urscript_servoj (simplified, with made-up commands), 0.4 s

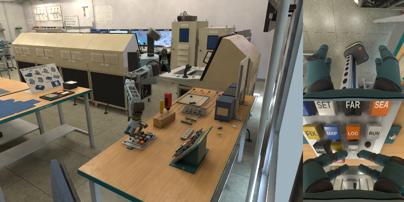R joints 95 133 -112 62 -92 82 -128, -69 -715 32, -18 11 -98, -52 -86 0, 21, tips 19 -19 109, 19 19 109, -19 18 109, -19 -18 109. L joints 99 133 -82 135 -84 104 -27, 200 470 197, 0 0 -100, 86 -50 0, 112, tips 19 66 131, 19 -66 131, -19 -66 131, -19 66 131. Torso joints 654. Base. Camera 56 -1888 703, 0 94 -35, 100 0 -1
right: servoj([1.6625, 2.3221, -1.9484, 1.0798, -1.6118, 1.4317, -2.2411])
right: rq_move(207)
right: set_thumb([0.019, -0.019, 0.109])
right: set_index([0.019, 0.019, 0.109])
right: set_middle([-0.019, 0.018, 0.109])
right: set_ring([-0.019, -0.018, 0.109])
left: servoj([1.7241, 2.3185, -1.4386, 2.3630, -1.4729, 1.8169, -0.4781])
left: rq_move(0)
left: set_thumb([0.019, 0.066, 0.131])
left: set_index([0.019, -0.066, 0.131])
left: set_middle([-0.019, -0.066, 0.131])
left: set_ring([-0.019, 0.066, 0.131])
set_torso([0.654])
set_base([0.000, 0.000, 0.0000])

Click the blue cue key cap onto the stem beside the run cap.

right: servoj([1.6090, 2.3561, -1.8584, 1.2345, -1.6230, 1.4926, -2.1369])
right: rq_move(201)
right: set_thumb([0.019, -0.020, 0.109])
right: set_middle([-0.019, 0.020, 0.109])
right: set_ring([-0.019, -0.019, 0.109])
left: servoj([1.7237, 2.3183, -1.4405, 2.3628, -1.4742, 1.8152, -0.4783])
set_base([0.000, 0.000, 0.0001])
